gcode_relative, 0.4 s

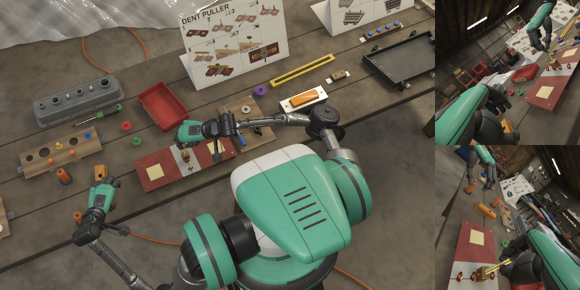R 444 115 147, 21 13 -97, 45 86 22, 0, tips 15 38 125, 24 55 126, 6 52 125, -10 41 59, -22 41 53. L 378 389 135, 35 -21 -91, -78 47 -41, 42, tips 15 -18 124, 21 -75 125, 4 -75 125, -12 -76 122, -27 -78 109. Base. Camera -242 297 1519, 42 -18 -89, -41 -91 0

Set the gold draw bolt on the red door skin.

T1 G91 G1 X-0.4 Y0.5 Z-12.8 A0.0 B0.0 C-0.7 S0.0
T2 G91 G1 X0.0 Y0.0 Z0.0 A0.0 B0.0 C0.0 S41.9
